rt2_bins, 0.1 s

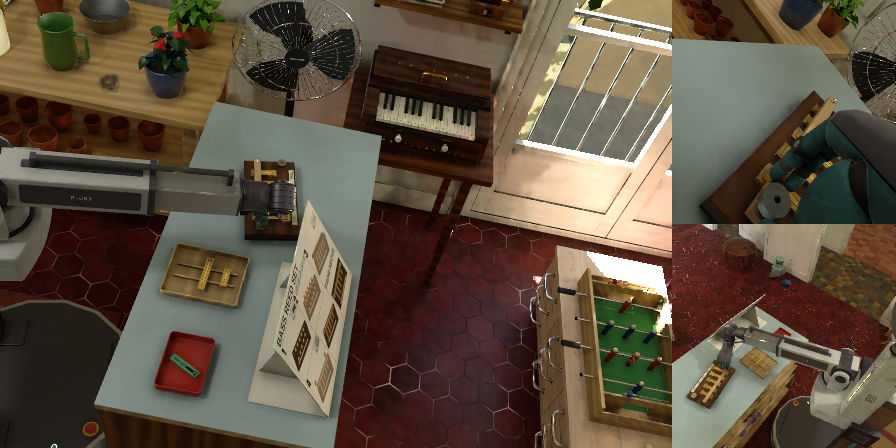R 674 107 72, 0 0 -100, -17 99 0, 32, tips 15 24 122, 24 71 123, 6 71 123, -8 32 78, -18 33 70. Base. Camera 529 -1177 1584, 17 63 -75, 98 -10 14

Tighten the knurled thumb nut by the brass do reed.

0 128 128 128 128 128 128 204 128 131 128 128 127 127 128 125 128 128 128 128 128 128 128 128 128 128
